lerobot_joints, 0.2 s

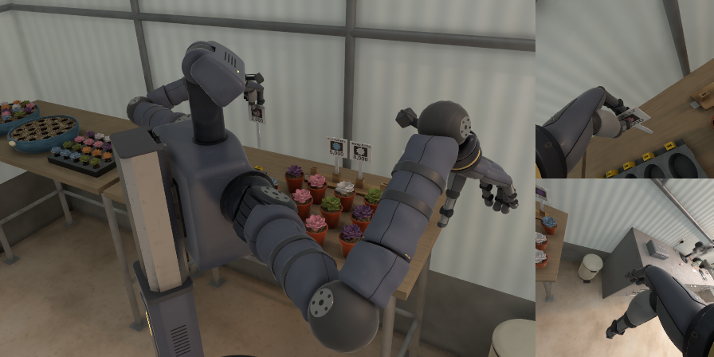R joints 61 101 -18 113 102 -92 20, 364 -450 390, 0 0 -100, 100 0 0, 96, tips 15 -12 123, 21 106 124, 4 106 125, -13 107 122, -28 104 102. L joints 107 105 -85 124 66 -82 48, 398 520 253, 7 5 -100, -85 -52 -9, 0, tips 15 -41 124, 24 -53 126, 6 -54 125, -10 -42 56, -22 -41 52. Torso joints 649. Base. Camera -246 -939 875, 36 79 -49, 89 -44 -6
{"right_j1.pos": 61.5, "right_j2.pos": 100.7, "right_j3.pos": -18.2, "right_j4.pos": 113.2, "right_j5.pos": 101.6, "right_j6.pos": -92.2, "right_j7.pos": 19.5, "right_grip.pos": 100, "right_thumb_x.pos": 14.9, "right_thumb_y.pos": -12.1, "right_thumb_z.pos": 123.1, "right_index_x.pos": 21.1, "right_index_y.pos": 105.7, "right_index_z.pos": 124.2, "right_middle_x.pos": 4.0, "right_middle_y.pos": 106.3, "right_middle_z.pos": 125.3, "right_ring_x.pos": -12.5, "right_ring_y.pos": 106.7, "right_ring_z.pos": 121.6, "right_little_x.pos": -28.2, "right_little_y.pos": 104.4, "right_little_z.pos": 102.2, "left_j1.pos": 106.6, "left_j2.pos": 104.9, "left_j3.pos": -85.3, "left_j4.pos": 123.5, "left_j5.pos": 66.1, "left_j6.pos": -82.0, "left_j7.pos": 48.0, "left_grip.pos": 0, "left_thumb_x.pos": 14.6, "left_thumb_y.pos": -40.7, "left_thumb_z.pos": 124.4, "left_index_x.pos": 23.8, "left_index_y.pos": -52.9, "left_index_z.pos": 125.9, "left_middle_x.pos": 6.2, "left_middle_y.pos": -54.5, "left_middle_z.pos": 125.1, "left_ring_x.pos": -10.4, "left_ring_y.pos": -42.0, "left_ring_z.pos": 56.3, "left_little_x.pos": -21.8, "left_little_y.pos": -41.5, "left_little_z.pos": 51.5, "t1.pos": 648.9, "forward.pos": 0.0, "left.pos": 0.0, "turn_left.pos": 0.0}

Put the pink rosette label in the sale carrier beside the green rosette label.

{"right_j1.pos": 61.5, "right_j2.pos": 100.8, "right_j3.pos": -18.3, "right_j4.pos": 113.2, "right_j5.pos": 101.6, "right_j6.pos": -92.1, "right_j7.pos": 19.5, "right_grip.pos": 100, "right_thumb_x.pos": 14.9, "right_thumb_y.pos": -12.0, "right_thumb_z.pos": 123.1, "right_index_x.pos": 21.1, "right_index_y.pos": 105.6, "right_index_z.pos": 124.3, "right_middle_x.pos": 3.9, "right_middle_y.pos": 106.3, "right_middle_z.pos": 125.3, "right_ring_x.pos": -12.6, "right_ring_y.pos": 106.7, "right_ring_z.pos": 121.6, "right_little_x.pos": -28.2, "right_little_y.pos": 104.3, "right_little_z.pos": 102.2, "left_j1.pos": 106.1, "left_j2.pos": 111.0, "left_j3.pos": -83.4, "left_j4.pos": 119.6, "left_j5.pos": 69.4, "left_j6.pos": -79.3, "left_j7.pos": 38.4, "left_grip.pos": 0, "left_thumb_x.pos": 16.8, "left_thumb_y.pos": -57.1, "left_thumb_z.pos": 118.1, "left_index_x.pos": 22.1, "left_index_y.pos": -44.6, "left_index_z.pos": 122.0, "left_middle_x.pos": 5.5, "left_middle_y.pos": -47.2, "left_middle_z.pos": 121.4, "left_ring_x.pos": -10.1, "left_ring_y.pos": -41.9, "left_ring_z.pos": 56.3, "left_little_x.pos": -21.1, "left_little_y.pos": -41.0, "left_little_z.pos": 51.8, "t1.pos": 648.9, "forward.pos": 0.1, "left.pos": 0.0, "turn_left.pos": 0.0}
